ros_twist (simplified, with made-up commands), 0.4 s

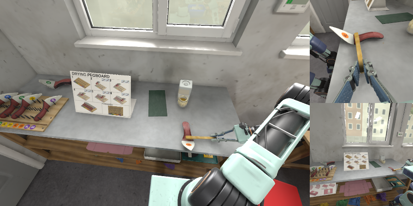R 387 -188 30, 5 80 -59, 98 8 18, 13. Base. Head 6 49. Camera -2 143 763, 66 7 -75, 10 -99 0

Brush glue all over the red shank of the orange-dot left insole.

twist: {linear: {x: 0.001, y: 0.015, z: 0.011}, angular: {x: -0.02, y: 0.00, z: 0.00}}
gripper: {position: 0.010}
cmd_vel: {linear: {x: 0.000, y: 0.000}, angular: {z: 0.000}}
head: {pan: 0.00, tilt: 0.00}
